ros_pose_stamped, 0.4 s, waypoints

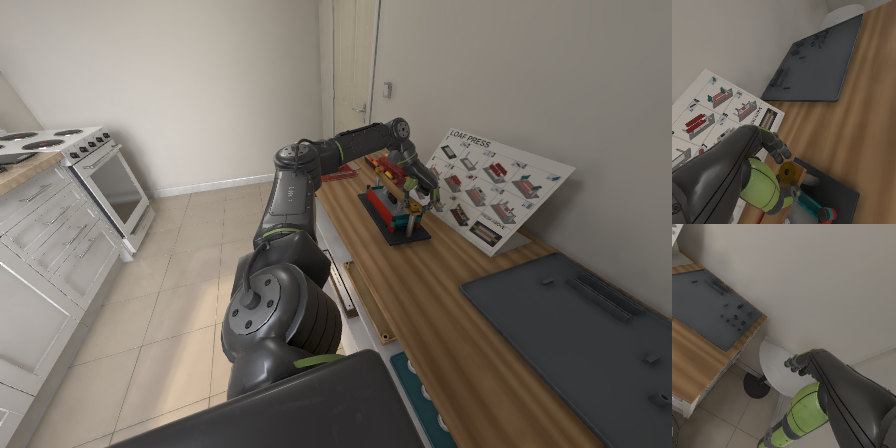R 281 -285 365, 0 0 -100, 100 0 0, 96, tips 15 -12 123, 21 106 124, 4 106 125, -12 107 122, -28 104 102. L 467 544 130, -2 1 -100, -78 63 2, 36, tips 16 -21 124, 24 -72 125, 7 -72 124, -10 -41 59, -22 -40 53. Base. Head 71 37. Camera 50 83 497, 26 75 -61, 94 -33 0
right_pose: {position: {x: 0.2814, y: -0.2851, z: 0.3651}, orientation: {x: -0.707, y: -0.707, z: 0.002, w: 0.000}}
right_gripper: {position: 0.0960}
right_thumb: {thumb_x: 0.0150, thumb_y: -0.0121, thumb_z: 0.1230}
right_index: {index_x: 0.0211, index_y: 0.1057, index_z: 0.1242}
right_middle: {middle_x: 0.0040, middle_y: 0.1064, middle_z: 0.1253}
right_ring: {ring_x: -0.0125, ring_y: 0.1068, ring_z: 0.1216}
right_little: {little_x: -0.0281, little_y: 0.1044, little_z: 0.1022}
left_pose: {position: {x: 0.4675, y: 0.5441, z: 0.1300}, orientation: {x: 0.432, y: -0.902, z: -0.010, w: 0.005}}
left_gripper: {position: 0.0358}
left_thumb: {thumb_x: 0.0160, thumb_y: -0.0210, thumb_z: 0.1240}
left_index: {index_x: 0.0239, index_y: -0.0718, index_z: 0.1253}
left_middle: {middle_x: 0.0066, middle_y: -0.0718, middle_z: 0.1244}
left_ring: {ring_x: -0.0100, ring_y: -0.0414, ring_z: 0.0588}
left_little: {little_x: -0.0220, little_y: -0.0405, little_z: 0.0534}
base: {forward: 0.0000, left: 0.0000, turn_left: 0.000}
head: {pan: 1.237, tilt: 0.649}

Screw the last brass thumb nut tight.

right_pose: {position: {x: 0.2797, y: -0.2851, z: 0.3655}, orientation: {x: -0.707, y: -0.707, z: 0.001, w: 0.000}}
right_thumb: {thumb_x: 0.0149, thumb_y: -0.0120, thumb_z: 0.1231}
right_index: {index_x: 0.0211, index_y: 0.1056, index_z: 0.1243}
right_middle: {middle_x: 0.0039, middle_y: 0.1063, middle_z: 0.1253}
right_ring: {ring_x: -0.0126, ring_y: 0.1067, ring_z: 0.1216}
right_little: {little_x: -0.0282, little_y: 0.1043, little_z: 0.1022}
left_pose: {position: {x: 0.4665, y: 0.5448, z: 0.1313}, orientation: {x: 0.726, y: -0.688, z: -0.006, w: 0.001}}
left_gripper: {position: 0.0371}
left_thumb: {thumb_x: 0.0148, thumb_y: -0.0200, thumb_z: 0.1239}
left_index: {index_x: 0.0238, index_y: -0.0723, index_z: 0.1253}
left_middle: {middle_x: 0.0066, middle_y: -0.0725, middle_z: 0.1254}
left_ring: {ring_x: -0.0100, ring_y: -0.0394, ring_z: 0.0637}
left_little: {little_x: -0.0217, little_y: -0.0399, little_z: 0.0582}
base: {forward: -0.0001, left: 0.0000, turn_left: 0.001}
